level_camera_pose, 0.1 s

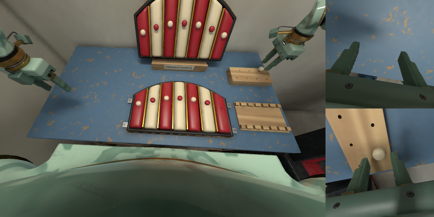R 509 396 414, 0 100 0, 6 0 100, 36. L -404 345 241, 0 100 0, 100 0 -6, 68. Base. Head 3 66. Camera 471, 0 91 41, 100 0 0
R627599354500600500506500600036 L399586310500600500600500494068 B500500500 E500500

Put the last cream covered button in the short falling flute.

R627600354
